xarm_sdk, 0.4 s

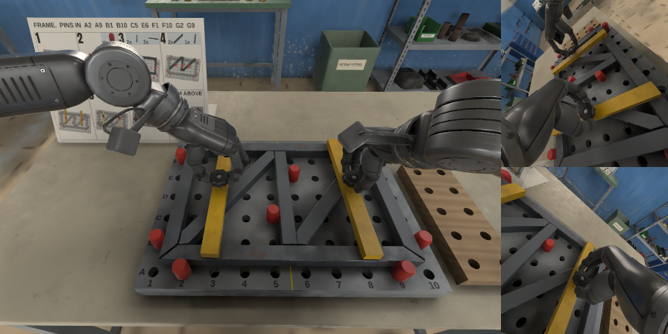R 418 -193 108, 0 1 -100, 100 1 0, 29, tips 14 24 124, 24 69 125, 6 68 126, -10 43 56, -22 42 51. L 419 58 107, 0 1 -100, -10 100 1, 29, tips 16 -25 124, 24 -69 125, 6 -69 125, -10 -43 56, -22 -42 51. Base. Head 0 41. Camera 139 -1 443, 67 0 -74, 0 -100 0
right.set_servo_cartesian([417.7, -193.4, 107.6, 180.0, -0.5, 90.4])
right.set_gripper_position(260)
right.move_thumb(14.2, 24.2, 124.3)
right.move_index(24.0, 68.7, 124.9)
right.move_middle(5.9, 68.2, 125.7)
right.move_ring(-9.9, 43.1, 56.2)
right.move_little(-21.9, 42.1, 50.7)
left.set_servo_cartesian([419.4, 58.2, 106.5, 179.6, 0.0, -174.3])
left.set_gripper_position(257)
left.move_thumb(15.5, -25.1, 124.1)
left.move_index(23.7, -68.9, 125.1)
left.move_middle(6.4, -69.5, 124.8)
left.move_ring(-9.9, -43.0, 56.1)
left.move_little(-21.8, -41.7, 51.0)
base.move(0.0, 0.0, 0.0)
head.move(0.0, 40.6)

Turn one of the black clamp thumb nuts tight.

right.set_servo_cartesian([418.8, -192.0, 106.6, 180.5, 0.0, 43.4])
right.set_gripper_position(124)
right.move_thumb(18.1, 37.4, 121.3)
right.move_index(22.7, 62.0, 123.5)
right.move_middle(6.0, 63.9, 124.4)
right.move_ring(-10.1, 42.9, 56.1)
right.move_little(-21.4, 41.7, 51.0)
left.set_servo_cartesian([420.3, 57.4, 106.5, 179.8, -0.1, -221.5])
left.set_gripper_position(124)
left.move_thumb(15.7, -42.8, 119.2)
left.move_index(22.4, -59.8, 123.0)
left.move_middle(6.3, -62.8, 122.7)
left.move_ring(-10.3, -42.4, 55.9)
left.move_little(-21.4, -41.6, 51.2)
base.move(-0.1, 0.0, 0.0)
head.move(0.1, 40.6)
